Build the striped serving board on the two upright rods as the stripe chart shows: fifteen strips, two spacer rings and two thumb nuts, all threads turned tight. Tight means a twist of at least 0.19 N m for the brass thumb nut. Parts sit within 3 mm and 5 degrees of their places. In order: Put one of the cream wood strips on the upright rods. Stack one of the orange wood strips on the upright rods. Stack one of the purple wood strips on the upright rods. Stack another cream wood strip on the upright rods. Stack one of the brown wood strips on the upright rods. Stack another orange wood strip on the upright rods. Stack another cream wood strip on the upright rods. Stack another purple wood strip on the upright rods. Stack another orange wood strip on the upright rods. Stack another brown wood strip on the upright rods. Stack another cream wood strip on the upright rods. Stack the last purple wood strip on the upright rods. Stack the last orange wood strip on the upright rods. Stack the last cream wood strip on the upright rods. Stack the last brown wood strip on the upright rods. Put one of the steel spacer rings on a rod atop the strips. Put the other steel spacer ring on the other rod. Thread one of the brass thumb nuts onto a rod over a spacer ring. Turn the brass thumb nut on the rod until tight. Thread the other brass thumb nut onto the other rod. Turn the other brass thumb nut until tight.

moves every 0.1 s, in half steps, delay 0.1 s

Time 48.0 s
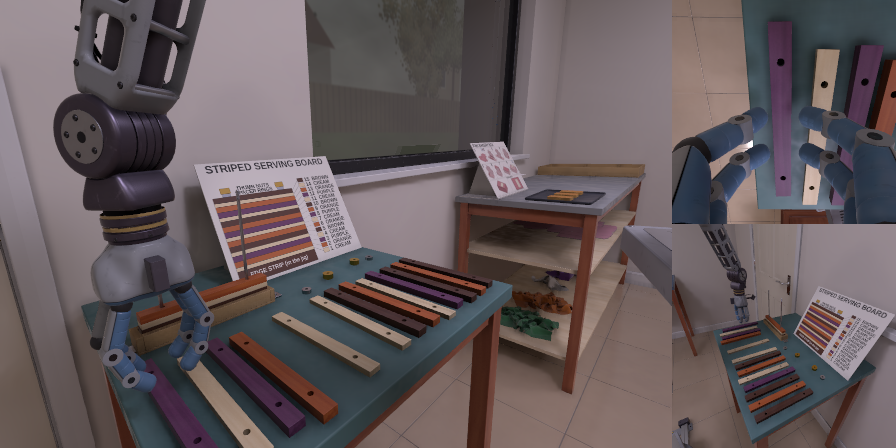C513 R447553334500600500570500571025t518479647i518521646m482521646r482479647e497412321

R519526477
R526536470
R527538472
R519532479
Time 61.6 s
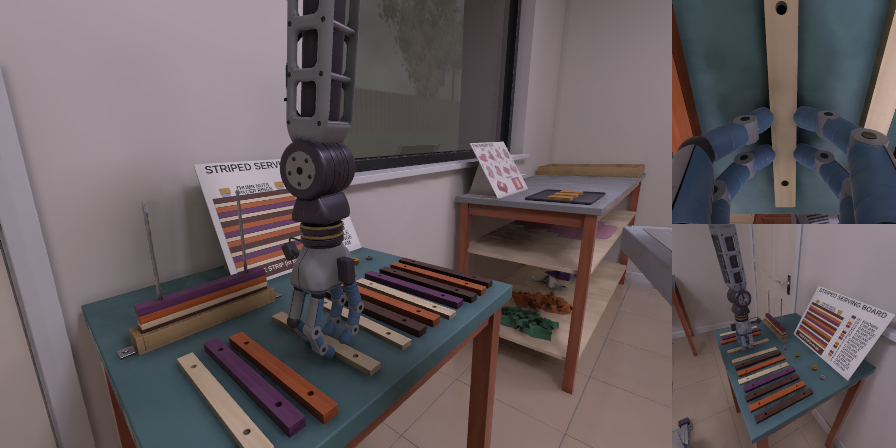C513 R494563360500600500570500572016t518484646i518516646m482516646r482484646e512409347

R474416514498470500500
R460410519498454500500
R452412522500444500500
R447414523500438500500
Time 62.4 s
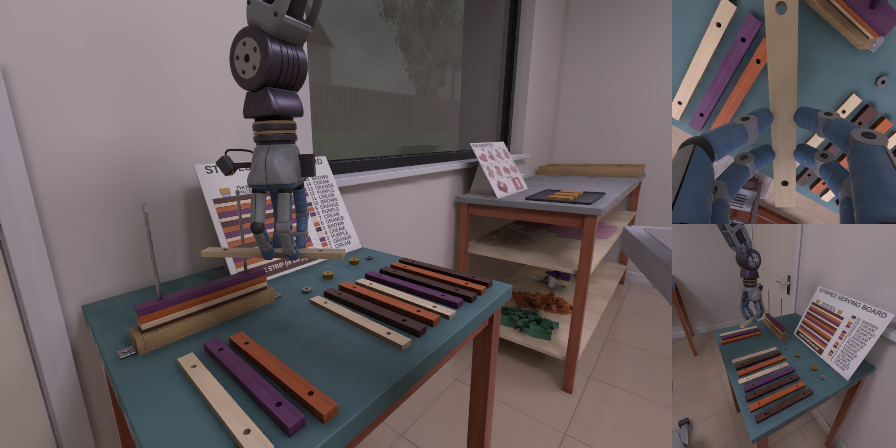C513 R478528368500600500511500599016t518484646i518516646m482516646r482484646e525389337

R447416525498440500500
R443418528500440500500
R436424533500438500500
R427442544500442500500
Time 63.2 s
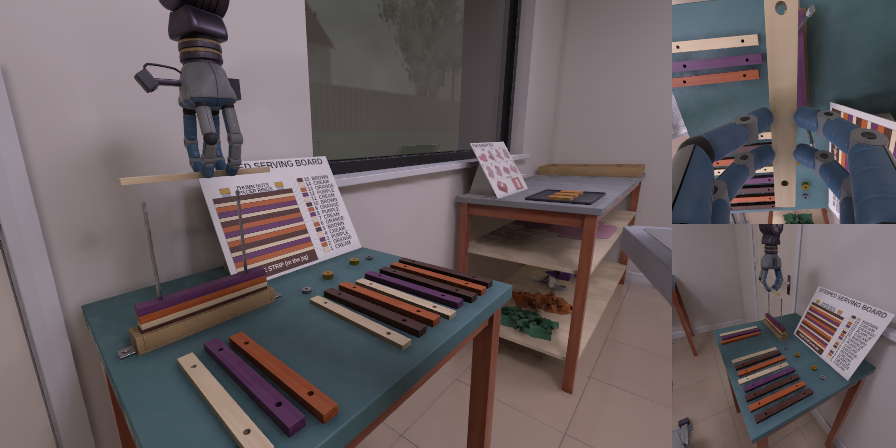C513 R449502384501600500433501575016t518484646i518516646m482516646r482484646e518397340

R485530512500496502500
R498518502
hold
hold
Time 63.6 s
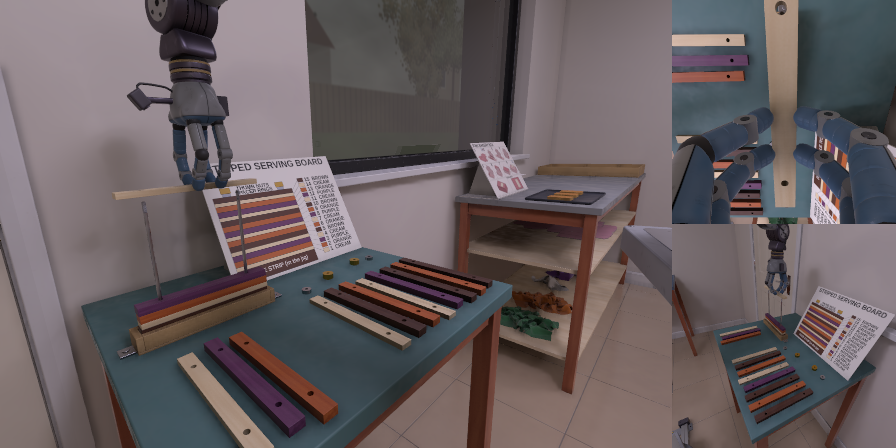C513 R446506387500600500431500572016t518484646i518516646m482516646r482484646e516400342

hold
R500502500
hold
R498504500
R498508500
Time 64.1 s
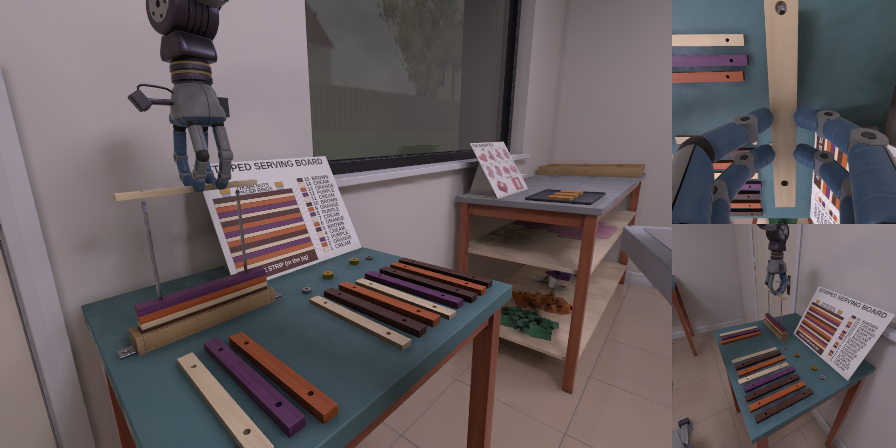C513 R446507387500600500431500572016t518484646i518516646m482516646r482484646e516400341

R500510500
R502512500
R500512500496500501500
R500512502492500501500
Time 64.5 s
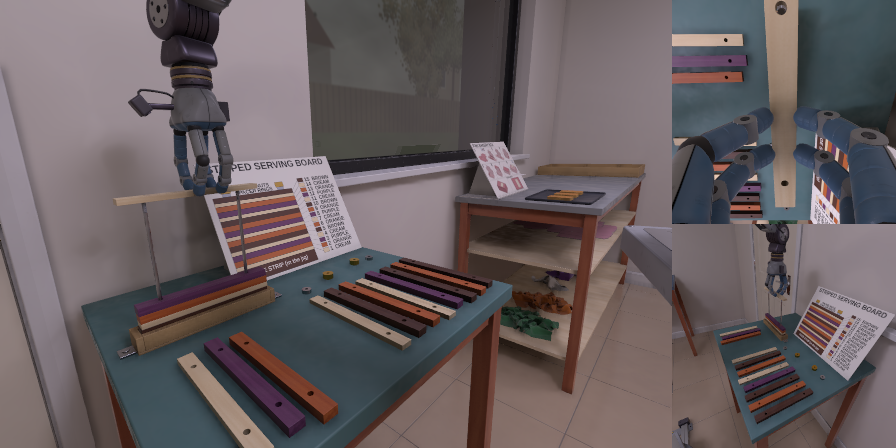C513 R446509387500600500431500572016t518484646i518516646m482516646r482484646e515401342

R501510504490500501500
R500510502
R500512502
R500510500498500500500
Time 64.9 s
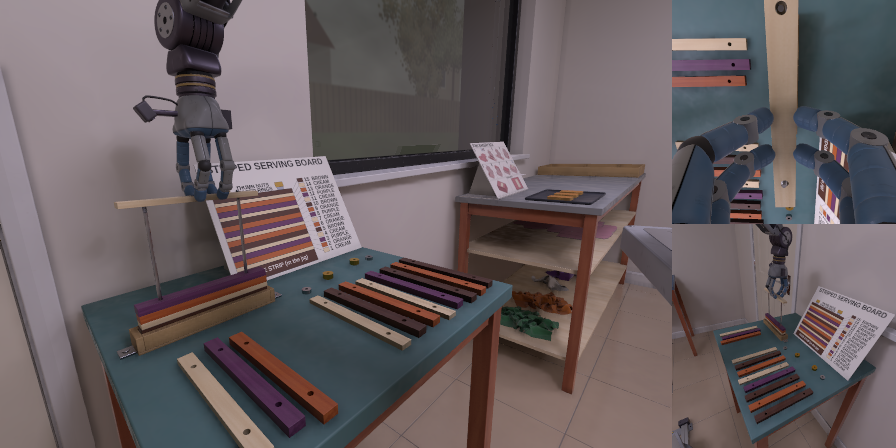C513 R446511387499600494431504572016t518484646i518516646m482516646r482484646e514403344

R500512500
R500512500
R500510500
hold
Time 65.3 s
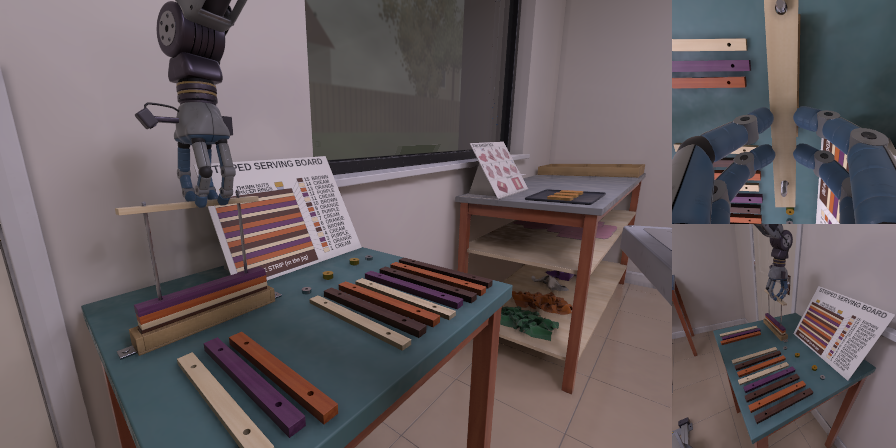C513 R446514387499600494431504572016t518484646i518516646m482516646r482484646e514404345

R500502500
hold
hold
R500520498508500499500
R499540496514500498500
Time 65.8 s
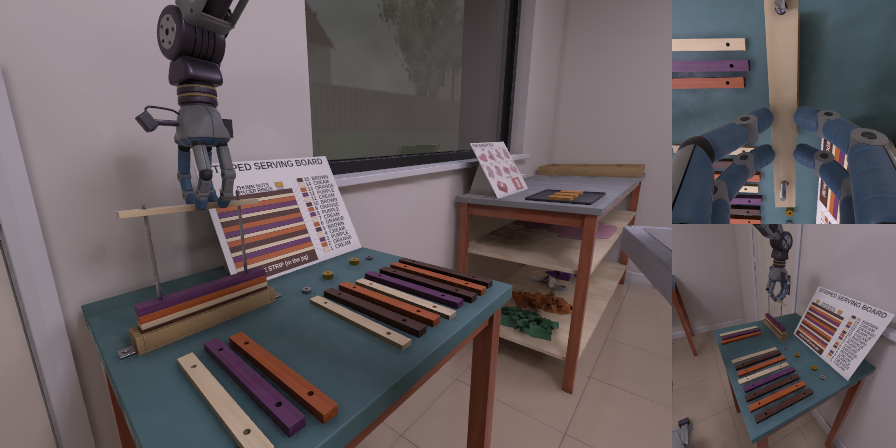C513 R446515387499600494431504572016t518484646i518516646m482516646r482484646e514405345

R499556496
R500562498
R500568500
R502568500
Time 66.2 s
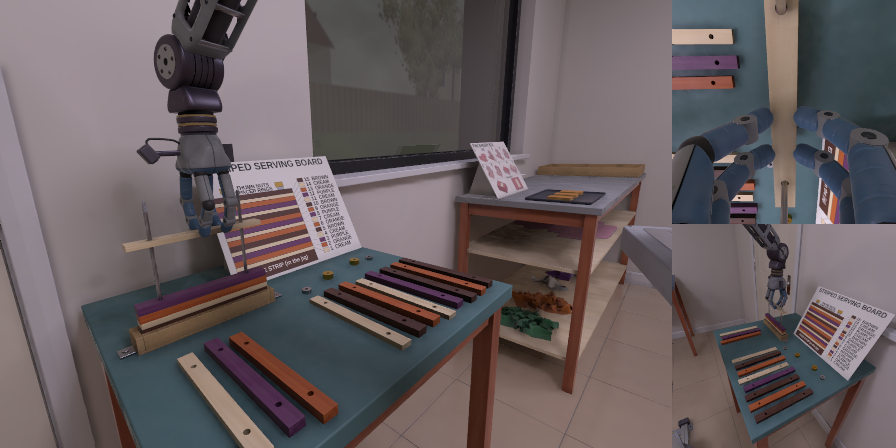C513 R446529387500600500431500572016t518484646i518516646m482516646r482484646e509410346

R502568500
R500566500
R500558500
R500548500
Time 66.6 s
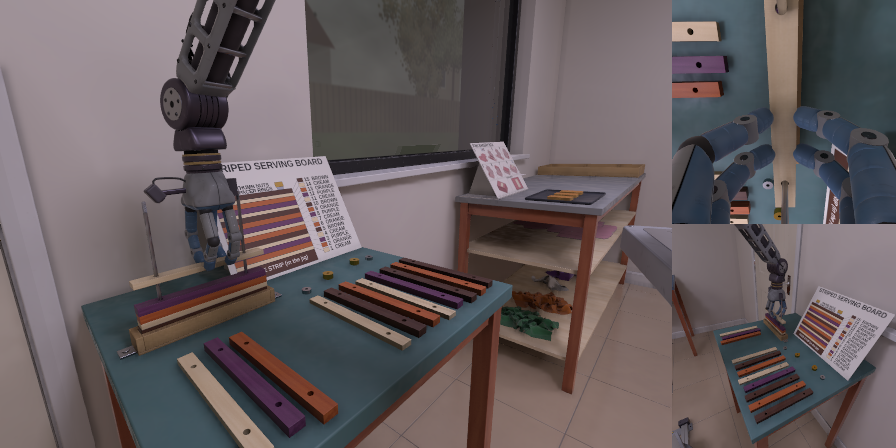C513 R446541387500600499431501572016t518484646i518516646m482516646r482484646e506416348

R500532500
R500520500
R500508500
hold
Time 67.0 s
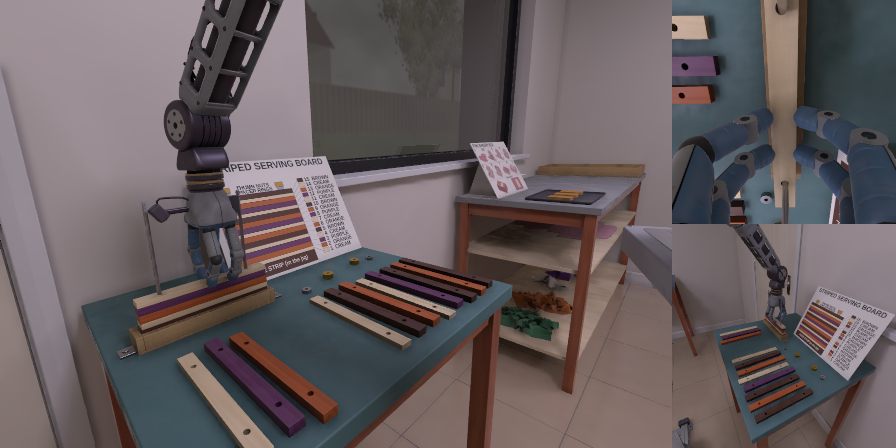C513 R446547387500600500431500572016t518484646i518516646m482516646r482484646e504421349

hold
R500500500
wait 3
Rt500511496i500485494m500485494r500515494
Rt500502499i500497499m500497499r500503499
Rt500499500i500501500m500501500r500499500
hold
Rt500499500
Ri500501500m500501500r500499500
R500494500t500499500
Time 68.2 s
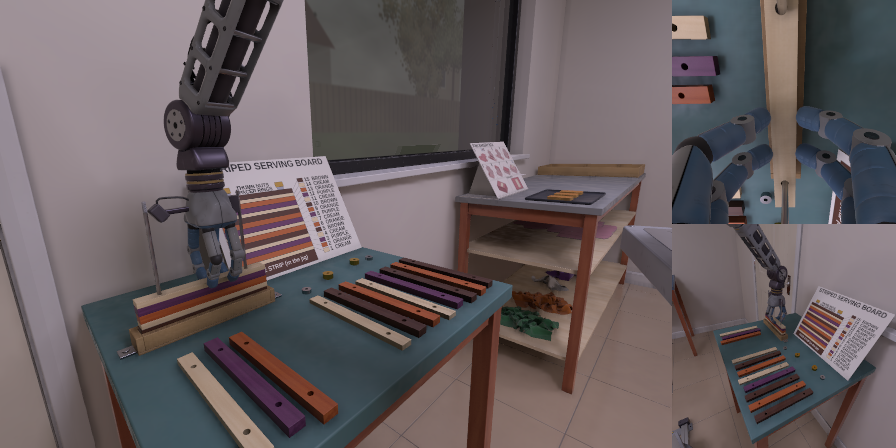C513 R446547387500600500431500572021t518481646i518518646m482518646r482481646e504421349

R500474498
R511458489
R536456463t500499500i500501500m500501500r500499500
R561466444500506500500m500502500
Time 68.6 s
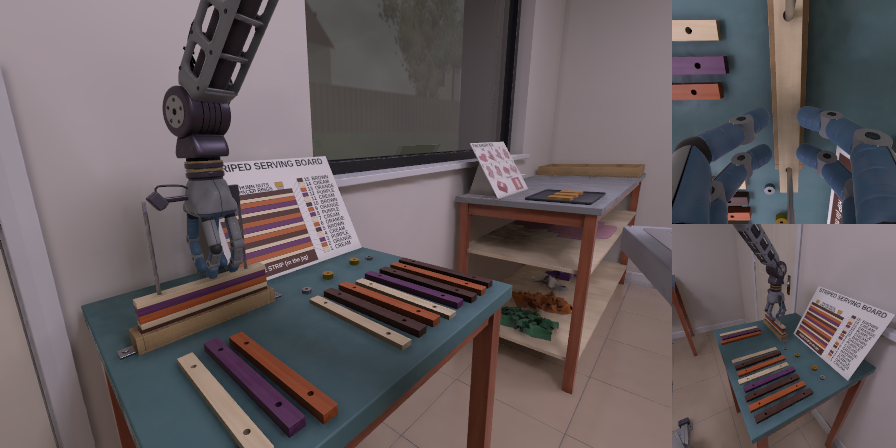C513 R448541385500600500431500572022t518481646i518519646m482519646r482481646e506417348

R579480441500518500500t500499500i500502500r500499500
R586498461500532498500t500499500
R582508491500548498500r500499500
R576514514500560498500
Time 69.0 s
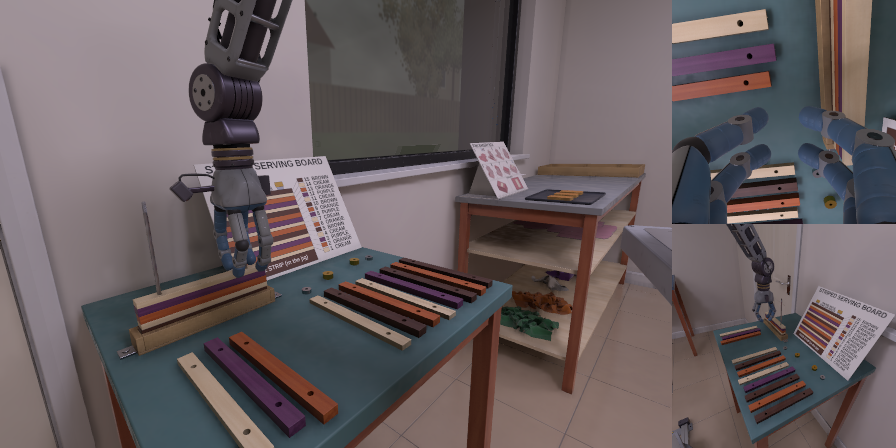C513 R466539375500600500449500586025t518479646i518521646m482520646r482480646e515402343

R573516521500566500500
R571516521500566500500
R574514523500564498500
R574516523500564498500
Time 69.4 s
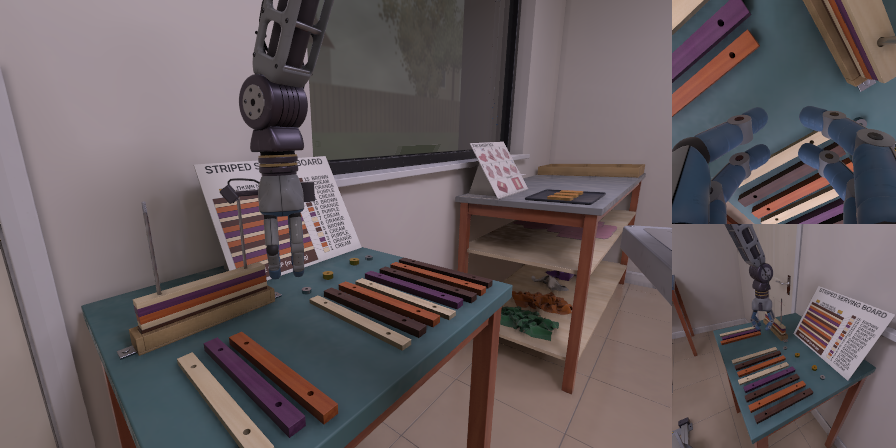C513 R482542380500600500495500600026t518479646i518521646m482521646r482479646e521400348

R573516521500564500500
R573516521502564500500
R574514523502564498500
R572516523500562498500
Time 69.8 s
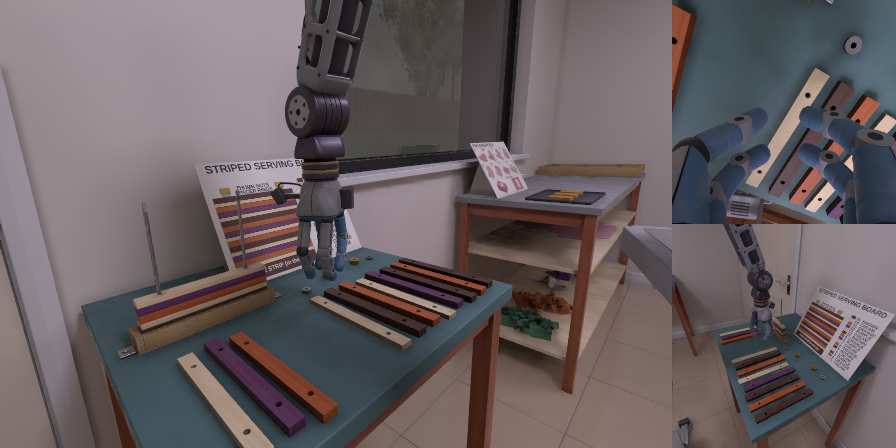C513 R496545384500600500536500593026t518479646i518521646m482521646r482479646e526399353

R569518521500560500500
R559524517500550500500
R536532509500530500500
R515534504500514498500
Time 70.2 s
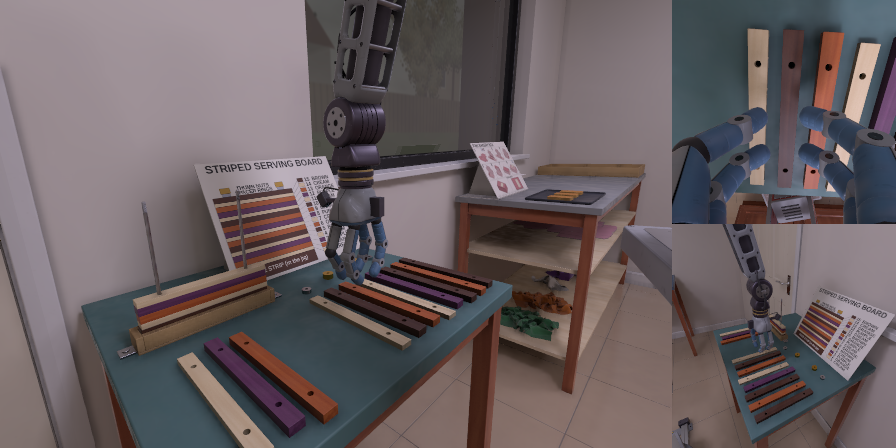C513 R509550388500600500569501572026t518479646i518521646m482521646r482479646e532399359

hold
R502504500
hold
hold
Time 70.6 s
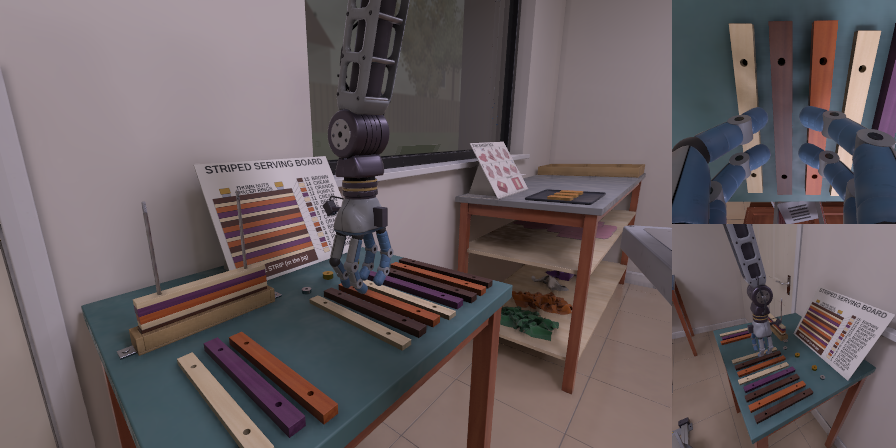C513 R510553388500600500572500570026t518479646i518521646m482521646r482479646e531402362

R509514489
R519528475
R524536469
R524536471
